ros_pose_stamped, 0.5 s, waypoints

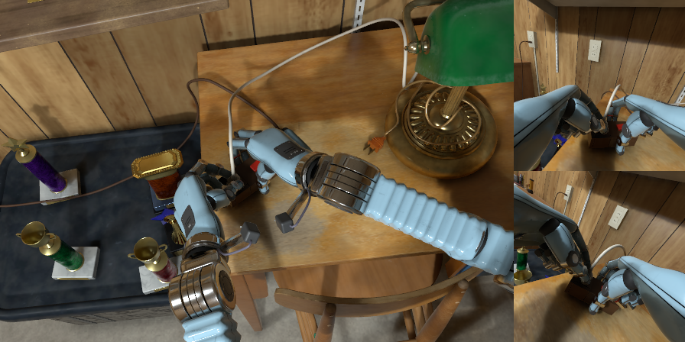R 661 -163 24, 9 20 -98, 97 -26 3, 46, tips 15 61 128, 26 123 127, 7 124 128, -10 65 58, -22 62 50. L 675 -119 55, -16 -72 -67, -98 20 1, 0, tips 18 -76 126, 17 -100 127, 6 -64 80, -9 -65 57, -22 -62 51. Camera 366 89 794, 34 -30 -89, -76 -64 -8
right_pose: {position: {x: 0.6615, y: -0.1630, z: 0.0236}, orientation: {x: -0.787, y: -0.607, z: -0.097, w: 0.055}}
right_gripper: {position: 0.0459}
right_thumb: {thumb_x: 0.0147, thumb_y: 0.0608, thumb_z: 0.1284}
right_index: {index_x: 0.0257, index_y: 0.1226, index_z: 0.1274}
right_middle: {middle_x: 0.0072, middle_y: 0.1239, middle_z: 0.1277}
right_ring: {ring_x: -0.0095, ring_y: 0.0651, ring_z: 0.0575}
right_little: {little_x: -0.0215, little_y: 0.0622, little_z: 0.0505}
left_pose: {position: {x: 0.6746, y: -0.1194, z: 0.0547}, orientation: {x: 0.579, y: -0.707, z: 0.252, w: 0.318}}
left_gripper: {position: 0.0000}
left_thumb: {thumb_x: 0.0182, thumb_y: -0.0763, thumb_z: 0.1260}
left_index: {index_x: 0.0173, index_y: -0.1003, index_z: 0.1267}
left_middle: {middle_x: 0.0062, middle_y: -0.0643, middle_z: 0.0803}
left_ring: {ring_x: -0.0090, ring_y: -0.0653, ring_z: 0.0571}
left_little: {little_x: -0.0225, little_y: -0.0624, little_z: 0.0509}

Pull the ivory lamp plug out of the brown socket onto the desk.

right_pose: {position: {x: 0.6608, y: -0.1647, z: 0.0164}, orientation: {x: -0.790, y: -0.604, z: -0.089, w: 0.057}}
right_gripper: {position: 0.0309}
right_thumb: {thumb_x: 0.0171, thumb_y: 0.0767, thumb_z: 0.1255}
right_index: {index_x: 0.0245, index_y: 0.1066, index_z: 0.1255}
right_middle: {middle_x: 0.0065, middle_y: 0.1082, middle_z: 0.1244}
right_ring: {ring_x: -0.0100, ring_y: 0.0649, ring_z: 0.0580}
right_little: {little_x: -0.0208, little_y: 0.0622, little_z: 0.0502}
left_pose: {position: {x: 0.6746, y: -0.1196, z: 0.0835}, orientation: {x: 0.577, y: -0.707, z: 0.255, w: 0.319}}
left_thumb: {thumb_x: 0.0186, thumb_y: -0.0960, thumb_z: 0.1160}
left_index: {index_x: 0.0220, index_y: -0.0747, index_z: 0.1170}
left_middle: {middle_x: 0.0072, middle_y: -0.0634, middle_z: 0.0762}
left_ring: {ring_x: -0.0094, ring_y: -0.0652, ring_z: 0.0571}
left_little: {little_x: -0.0221, little_y: -0.0624, little_z: 0.0508}
